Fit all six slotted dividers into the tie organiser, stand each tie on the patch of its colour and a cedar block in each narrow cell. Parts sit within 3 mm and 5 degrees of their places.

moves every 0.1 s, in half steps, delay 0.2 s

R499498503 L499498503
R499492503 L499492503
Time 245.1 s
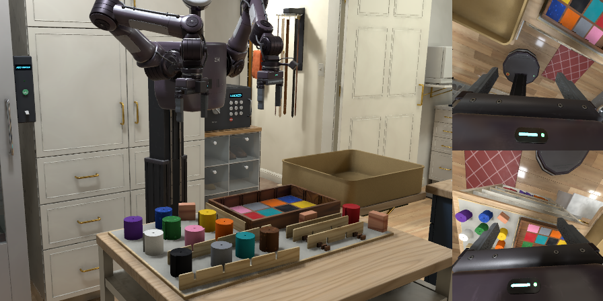C512 R473560641500600499559500581110e403477665 L540556693500600500441500419110e529458771

R499478506e503480498 L499480503e500484496
R499462506e503464498 L499464506e502466496
R499452503e503456498 L499454506e501458497
R498452504e504456500 L499452506e498460497
R499456503e504458500 L499456503e500462496
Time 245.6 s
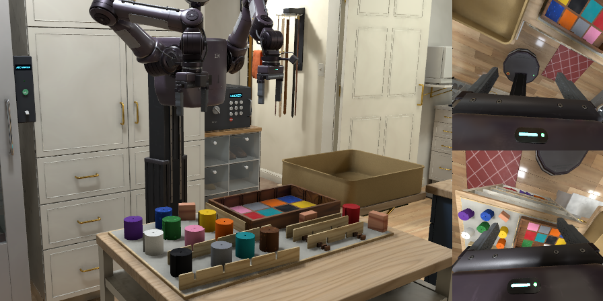C512 R473553641500600500559500581110e403470665 L540549693500600500441500419110e529451771

R499470503e506464494 L499468503e503466491
R499486503e505480492 Le503482491
Re504494495
hold
L499496503
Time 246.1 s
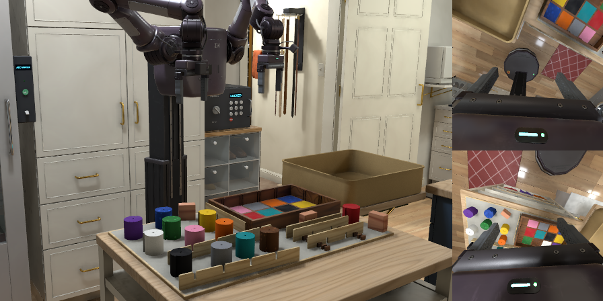C512 R473546641500600500559500581110e403463664 L540543693500600500441500419110e529444770

hold
B500500501
B502496507
B505490518
B508483531
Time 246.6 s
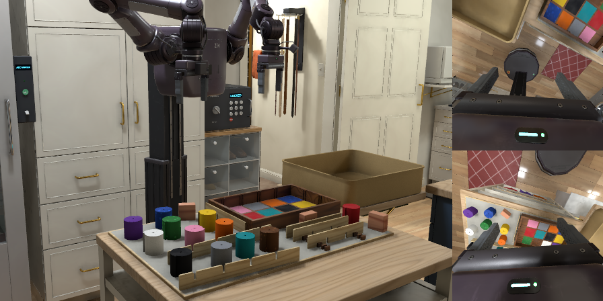C512 R474546641500600499558500581110e403463663 L540542694500600500442500419110e529444770

B512476543
B515470554
B518466562
B519464568
B521462572
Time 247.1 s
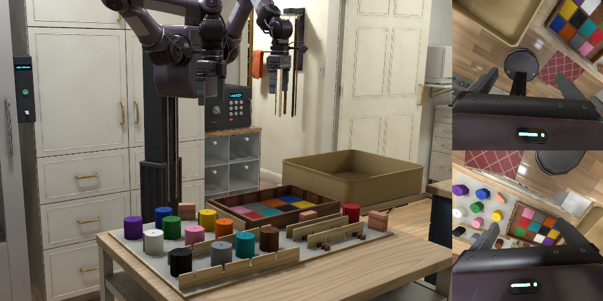C512 R494546630500600500543500590110e421463640 L550542693500600500457500410110e526444767

B521461574
B521462573
B520464570
B518466564
B515470556
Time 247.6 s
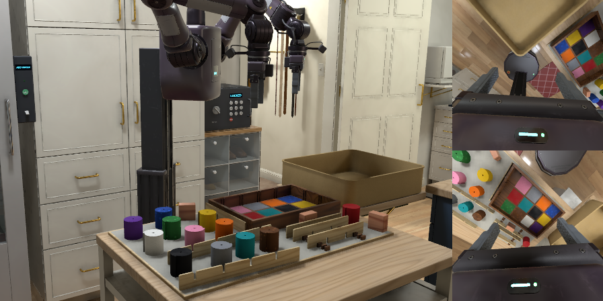C512 R530546621500600500516500599110e457463610 L566542698500600500484500401110e522444762

B513475546
B510481535
B506487523
B502495510
hold
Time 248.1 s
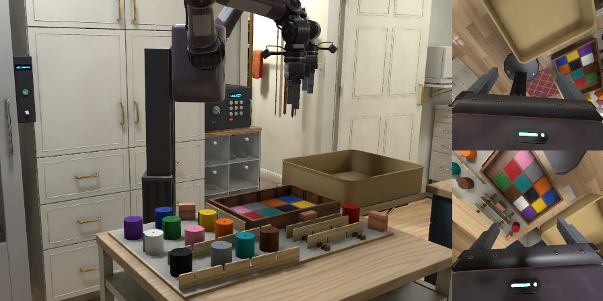C512 R552546621500600500500500600110e481463598 L575543702500600500501500400110e520444759

hold
hold
hold
R502502499
hold
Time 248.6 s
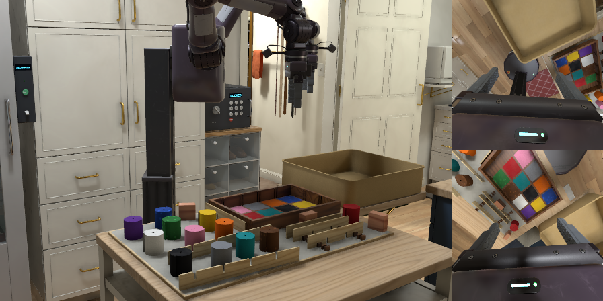C512 R552546622500600500499500600110e482463598 L575542703500600500501500400110e520444758

hold
hold
R487508487500498500460e493494504
R480522465500496500460e481492507
R472534446500494500460e473502498
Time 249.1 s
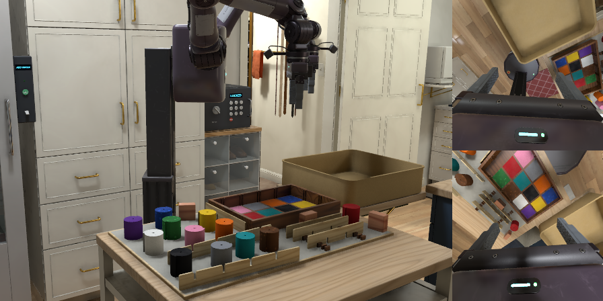C512 R551548619500600500498500600110e481463598 L575542703500600500501500400110e520444758

R467542431499494498500e470512493
R462548422499492498500e468514495
R461550421500490500460e476508499
R458550420498488501460
R459550422497488499460
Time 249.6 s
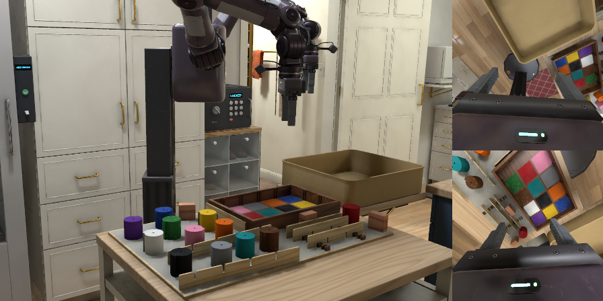C512 R543560601500600501491499600069e471465598 L575542702500600500501500400110e520444758

R460550423497488499464 L498500504
R461550421497488499500
R460552419500486500500
R460552419500486500500
R460550419499486498500
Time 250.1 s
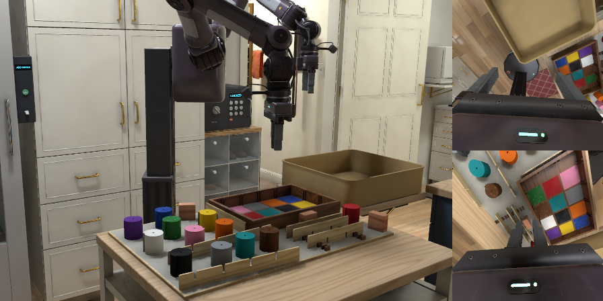C512 R531576575500600501477499597018e469466597 L575543702500600500501500400110e521444758

R461548421497486499500
R460550423497486499500
R460550423500486500500
R461550421500488500500
R462550420499488498500
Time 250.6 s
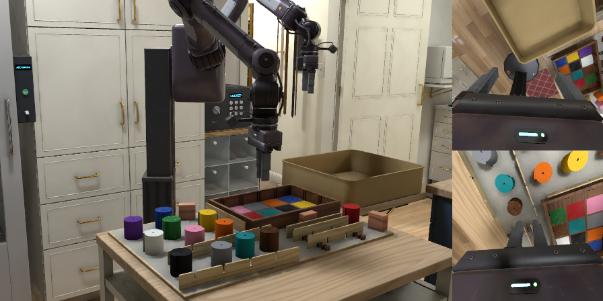C512 R521589555500600501466500594018e474473593 L575543702500600500501500400110e521444759

R461550421497488499500
R461550421497488499500
R462546427499490498500
R467542433500492500500
R470536443498494501500
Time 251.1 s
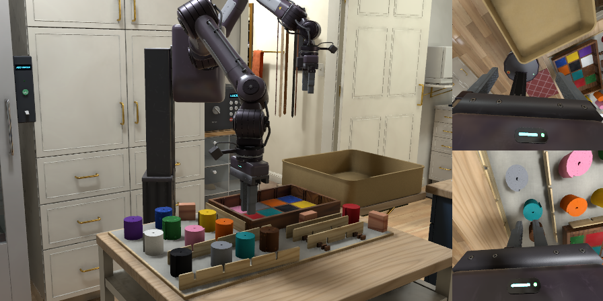C512 R511604532501600501455500589018e480487587 L575543702500600500501500400110e521444759

R474530452497494499500
R481522463
R485516474500498500500
R491506489
R494500502
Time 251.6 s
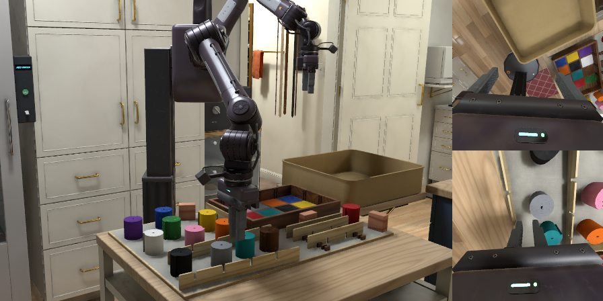C512 R505613518500600501451499587018e485502584 L575543702500600500501500400110e521444759

R496496505497500499500
hold
hold
hold
hold
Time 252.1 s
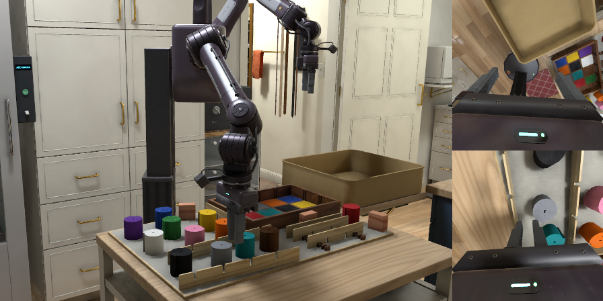C512 R505613518500600500451500587018e485502584 L575543702500600500501500400110e520444759

R494498506
R494496509
R494494509
hold
hold
hold
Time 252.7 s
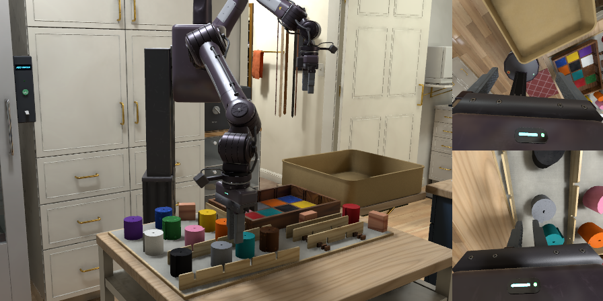C512 R505613519500600500451500587018e484501584 L575543702500600500501500400110e521444759

R502500496
R505504485497500499500
R503504475494500499500e513576499
R498510494500502500500e528598506
R488524518508504502500e541578512
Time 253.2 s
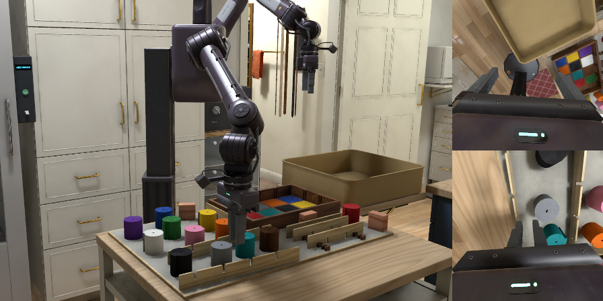C512 R506613515500600498451502587018e486510584 L575543702500600500501500400110e521444759

R501518513e550554515
R516502495497498499500e552540514
R517498489
R507504493
R505512497500498500500
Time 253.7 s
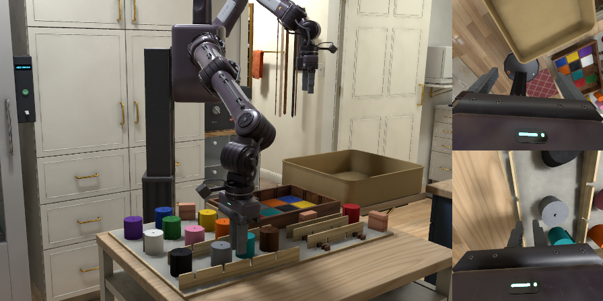C512 R508617513501600500452500588018e497524587 L575542702500600500501500400110e520444759

R502524499e507524507
R498530504e499520506 L497498502
R494526506e499518506
R497516507e499516506
R497504507e502510503
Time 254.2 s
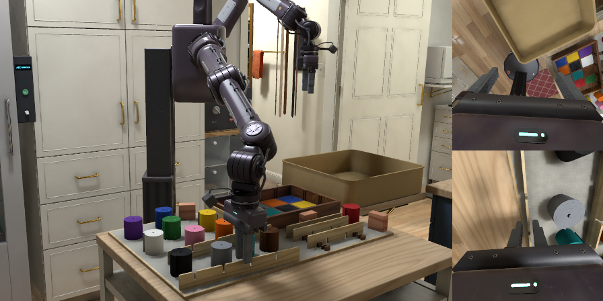C512 R510624512500600500451500587018e498529589 L575542702500600500501500400110e520444759

Re501506502
hold
hold
hold
hold
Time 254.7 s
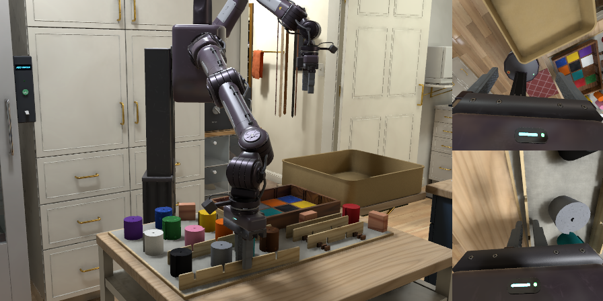C512 R510626512500600500451500587018e498530589 L575542702500600500501500400110e520444759

hold
hold
R498494508500500500482
hold
R495496508
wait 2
R496496505
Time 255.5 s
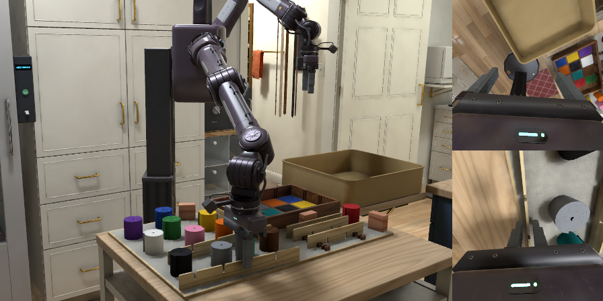C512 R510625512500600500451500587004e498529589 L575542702500600500501500400110e520444759

R496488505
R499468506
R499448513e486444483
R500434533500502500500e453410475
R503432553
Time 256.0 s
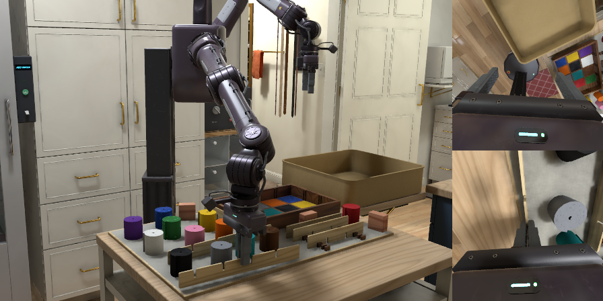C512 R510621512500600500451500587003e496522587 L575543702500600500501500400110e520444759

R507450569502498499500
R511468576
R517478585
R521486598501498502500
R520494604e458482508
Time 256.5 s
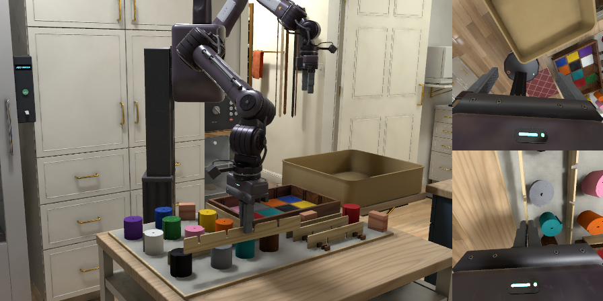C512 R513607530501600500451501587003e474501585 L575542702500600500501500400110e521444759

R521496606502498499500
R521498606
R518498605502498499500
R520498604
R520500604500496500500
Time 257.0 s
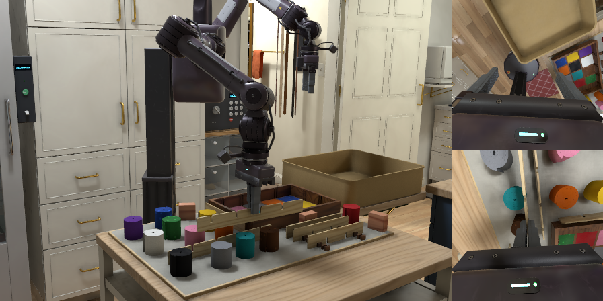C512 R519606555500600500449500586003e463495587 L575542702500600500501500400110e520444759

R520500604e502508499
R518498602e508512497
R520498604503498501500e513512494
R517498603e519516493
R520500604500498500500
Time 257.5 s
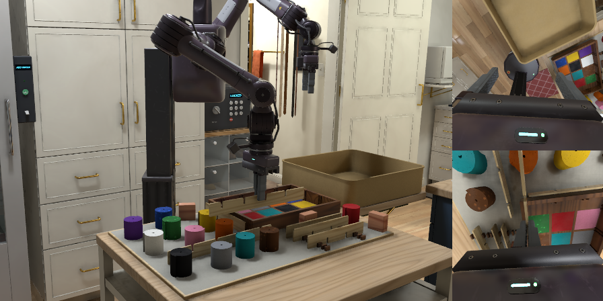C512 R525606584500600499447501585003e463496587 L575543702500600500501500400110e521444758

R518500602500498500500
R518502598
R516504592500498500500
R515508578
R512512566502498499500
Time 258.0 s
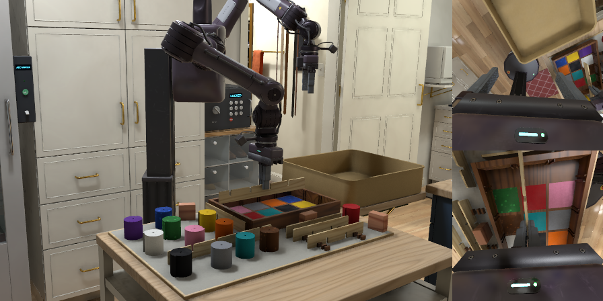C512 R530607611500600500446500584003e473502585 L575543702500600500501500400110e521444758

R506516551
R502520532
R501516516
R500506507
hold
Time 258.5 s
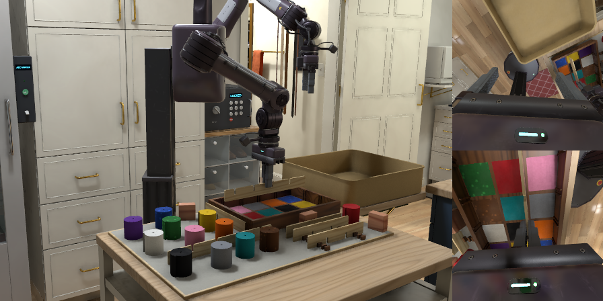C512 R533612625500600500445500584003e483507584 L575543702500600500501500400110e520444758

hold
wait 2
R500498500
R501500497
hold
hold
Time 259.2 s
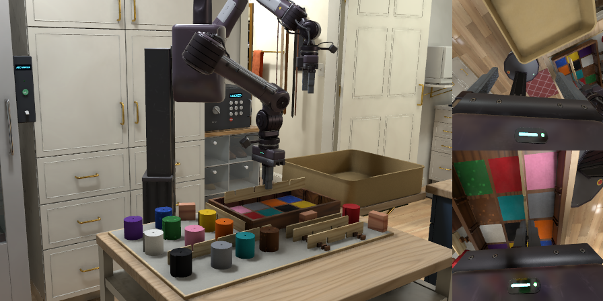C512 R533612625500600500445500584003e483507584 L575542702500600500501500400110e520444758

hold
R498498504
R500498507
R501500509501500497500
R500504504
R498508501
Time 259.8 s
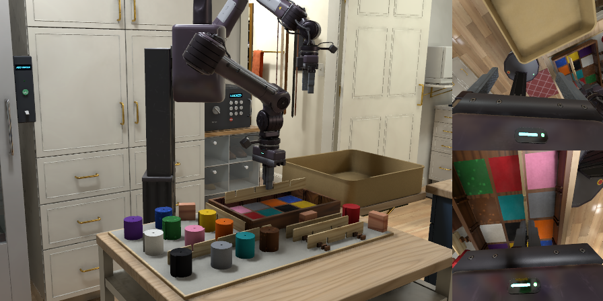C512 R534613626501600501445500584003e483507584 L575543702500600500501500400110e520444758

R496508500502500499500
R493504500
R493502500498500501500
R497506502497500502500
R498510501498500504500
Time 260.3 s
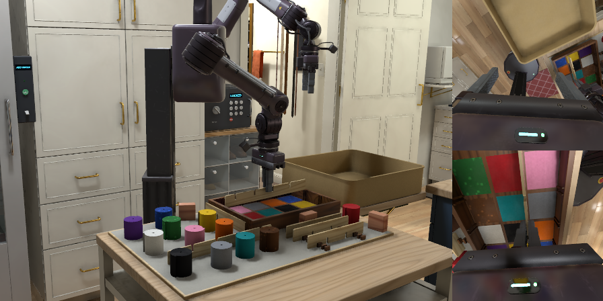C512 R534615626502600501445500583003e483507584 L575542702500600500501500400110e520444758

R498510501
R498508501
R497510502
R498510501
R499510503
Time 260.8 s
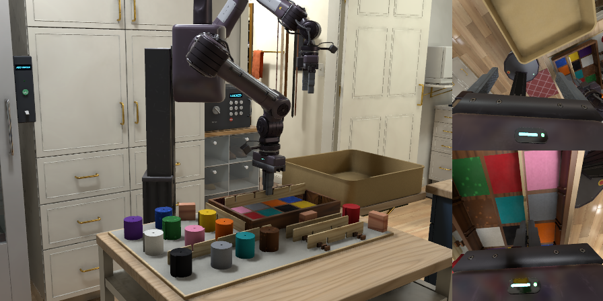C512 R534618626500600500445500583003e486509584 L575542702500600500501500400110e520444758

R499508503
R498508501
R498510501
R499510503
R499510503
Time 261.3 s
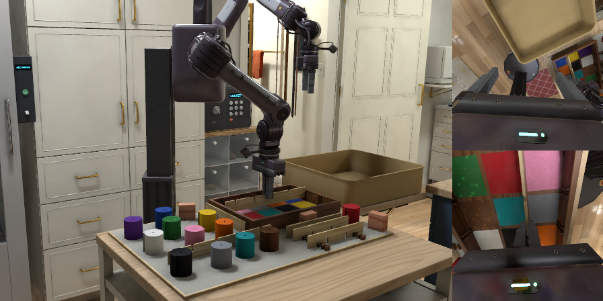C512 R534621626500600500445500584003e487510584 L575542702500600500501500400110e520444758

R498510501
R497508502
R498504501
hold
hold
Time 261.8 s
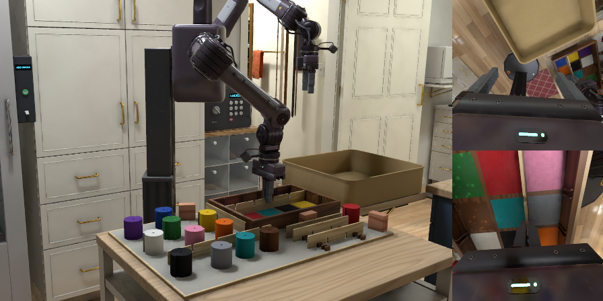C512 R534623626500600500445500583003e489511584 L575542702500600500501500400110e521444758

hold
R498500501498500501515
hold
hold
hold
R497492502
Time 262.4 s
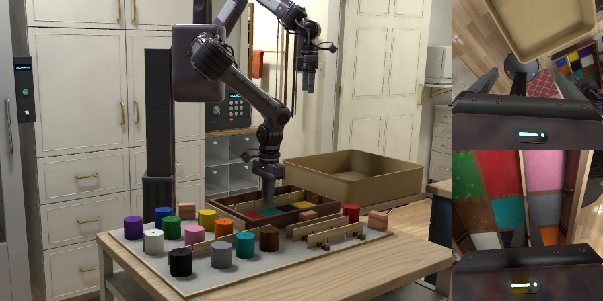C512 R534624626500600500445500584018e489511584 L575543702500600500501500400110e521444758

R498472504
R496452498
R487440484
R477442465
R463466438e424458504
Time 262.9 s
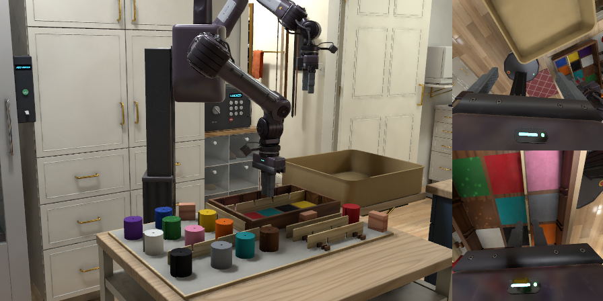C512 R532613623500600500445500583018e483507584 L575543702500600500501500400110e520444758

R450490418500498500500e421460510
R447500410e429462515
R447500410e440464517
R450498411e447468518
R450498411499498498500
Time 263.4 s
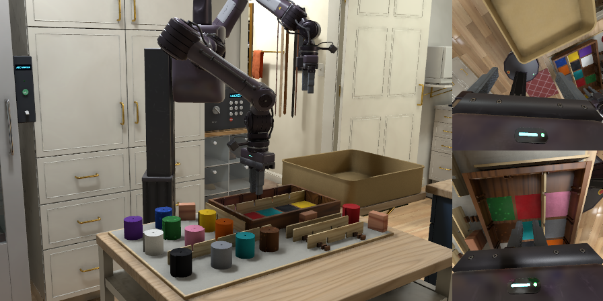C512 R520611602500600500444500583018e463496587 L575542702500600500501500400110e520444758

R450498411
R447498410
R447498410
R448498412500498500500
R452498419e497500502
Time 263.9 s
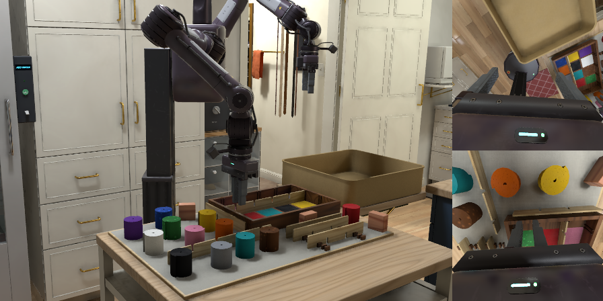C512 R506611576500600500444500583018e454489592 L575543702500600500501500400110e521444758

R455498427e496506500
R462498437e503502498
R469498449e511500495
R477506465e512508492
R484512479
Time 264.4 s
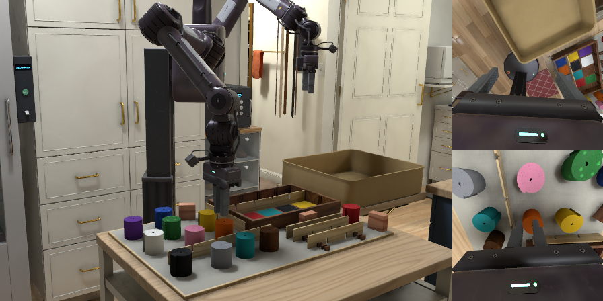C512 R495611555500600500443500582018e454488592 L575542702500600500501500400110e521444758

R493508493
hold
hold
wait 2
R505504490
R515512479
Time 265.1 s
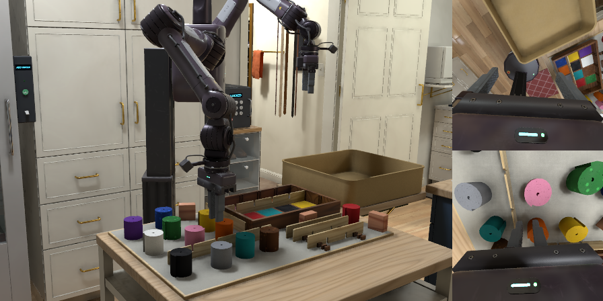C512 R494613554500600500443500582018e455489591 L575543702500600500501500400110e521444758

R520524473
R520532473
R511536484
R502534496
R497526502
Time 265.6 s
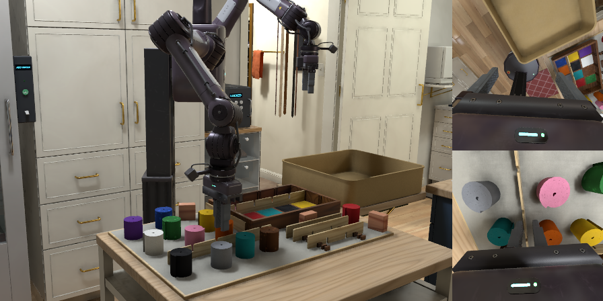C512 R498619547500600500443500582018e463496587 L575543702500600500501500400110e521444758

R497518502
R499510503
hold
R498498501
hold
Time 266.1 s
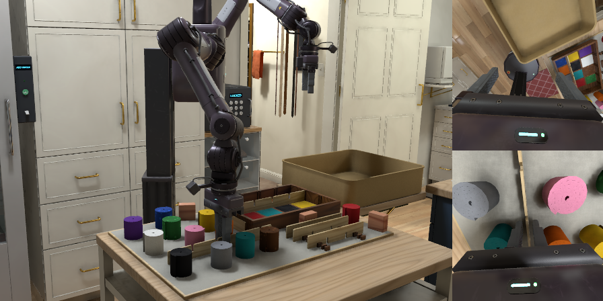C512 R498625547500600500443500582018e466498586 L575542702500600500501500400110e521444758

R497496502500498500482
hold
R499498503
hold
hold
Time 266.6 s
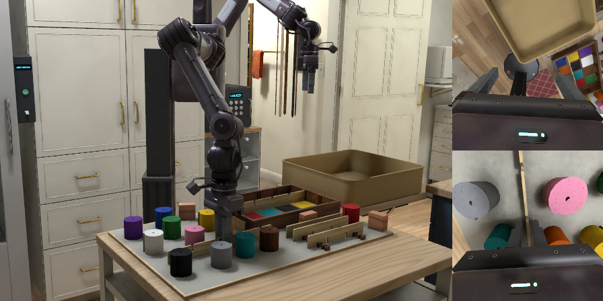C512 R498625547500600500442500582004e466498586 L575542702500600500501500400110e521444758

hold
R498494501
R498474501
R499452506498498501500
R504436517500486500500
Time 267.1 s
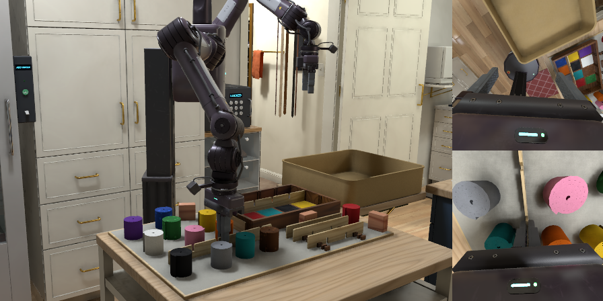C512 R499623547500600500442500582003e465497587 L575543702500600500501500400110e521444758

R514430529500472500500
R526442540500456500500e483476511
R533464550502444499500e494486506
R535480551502438499500e506490501
R531490549500438500500e509492499
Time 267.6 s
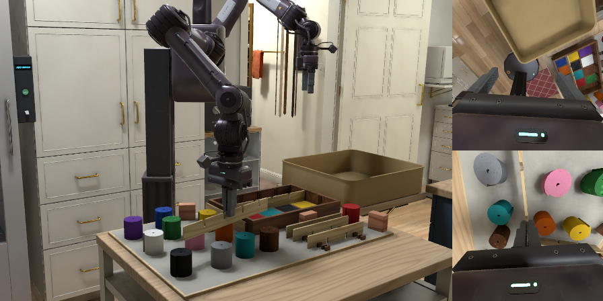C512 R504608555500600500419500558003e459489590 L575542702500600500501500400110e521444758

R530496547500438500500
R528498546500438500500
R528498546502438499500
R528498544502438499500
R527498542499438498500
